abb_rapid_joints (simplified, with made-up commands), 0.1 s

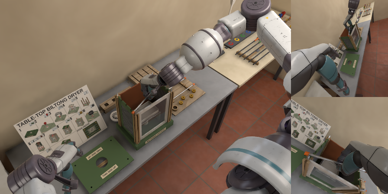R joints 107 29 -115 114 50 -69 98, 635 11 287, -1 0 -100, 100 0 -1, 0, tips 22 52 151, 30 64 154, 6 63 153. L joints 55 104 -52 115 121 -53 -41, 458 519 427, 0 0 -100, -71 71 0, 119, tips 22 14 152, 30 -130 154, 6 -130 154. Torso joints 563. Base. Camera 11 572 1241, 50 -43 -75, -65 -76 0
T_ROB_R: MoveAbsJ [107.5,28.8,-115.1,114.1,49.7,-68.7,98.4], v10, fine, tool0;
T_ROB_R: g_MoveTo 0.0;
T_ROB_R: Set_thumb [21.5,52.0,151.1];
T_ROB_R: Set_index [30.2,64.3,153.5];
T_ROB_R: Set_middle [6.0,62.8,152.7];
T_ROB_L: MoveAbsJ [55.4,104.4,-51.6,114.7,121.2,-52.7,-41.0], v10, fine, tool0;
T_ROB_L: g_MoveTo 119.0;
T_ROB_L: Set_thumb [21.5,13.6,151.9];
T_ROB_L: Set_index [29.9,-129.6,153.6];
T_ROB_L: Set_middle [5.8,-130.2,154.5];
Set_torso [563.0];
Set_base [0.0,0.0,0.0];

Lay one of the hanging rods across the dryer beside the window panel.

T_ROB_R: MoveAbsJ [107.5,28.6,-115.0,113.6,50.2,-69.3,98.4], v30, fine, tool0;
T_ROB_R: Set_thumb [23.4,62.2,147.4];
T_ROB_R: Set_index [29.6,56.6,150.4];
T_ROB_R: Set_middle [6.1,61.4,152.0];
